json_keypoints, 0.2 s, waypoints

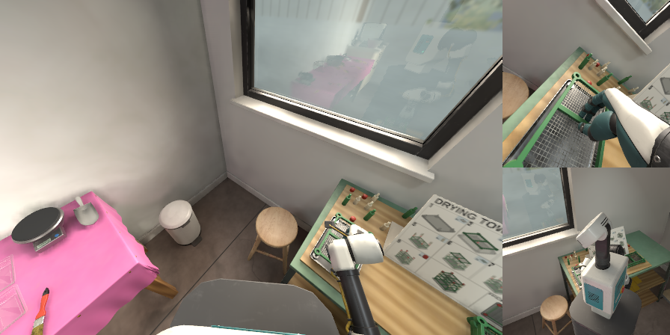R 345 -350 81, 0 -1 -100, 79 -61 0, 6, tips 15 37 125, 24 58 125, 7 58 125, -10 42 57, -22 42 52. Base. Head 4 46. Camera 70 2 762, 70 5 -72, 7 -100 0
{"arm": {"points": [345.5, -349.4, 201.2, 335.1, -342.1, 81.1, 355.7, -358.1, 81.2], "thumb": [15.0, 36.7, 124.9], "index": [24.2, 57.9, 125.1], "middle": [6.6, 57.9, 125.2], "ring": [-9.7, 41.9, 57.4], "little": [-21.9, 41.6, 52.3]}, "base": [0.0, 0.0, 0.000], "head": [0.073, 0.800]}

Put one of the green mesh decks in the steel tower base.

{"arm": {"points": [345.8, -352.4, 199.0, 334.7, -346.0, 79.2, 350.5, -358.2, 78.8], "thumb": [15.1, 43.9, 122.6], "index": [23.1, 54.3, 124.2], "middle": [6.1, 54.4, 124.1], "ring": [-9.9, 41.2, 57.9], "little": [-21.5, 41.2, 52.7]}, "base": [0.0, -0.1, 0.000]}
